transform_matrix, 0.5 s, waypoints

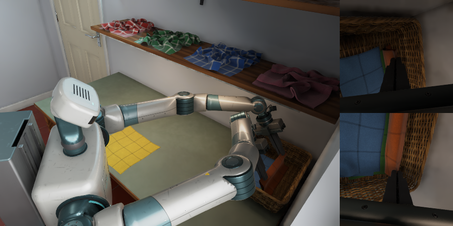R 754 -17 885, 35 -50 -80, 46 -65 61, 2. L 917 98 884, 43 -47 -77, 44 -64 63, 2. Base. Camera 208 -545 1647, 20 79 -58, 98 -21 4
right matrix: 0.816 0.461 0.348 0.754 0.577 -0.649 -0.496 -0.017 -0.002 0.606 -0.795 0.885; gripper: 0.002
left matrix: 0.789 0.442 0.427 0.917 0.611 -0.635 -0.472 0.098 0.063 0.634 -0.771 0.884; gripper: 0.002
base: 0.000 0.000 0.000

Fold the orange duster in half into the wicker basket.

right matrix: 0.816 0.483 0.318 0.740 0.578 -0.682 -0.448 0.003 0.001 0.549 -0.836 0.873; gripper: 0.000
left matrix: 0.792 0.473 0.386 0.902 0.608 -0.670 -0.426 0.118 0.057 0.572 -0.819 0.873; gripper: 0.000
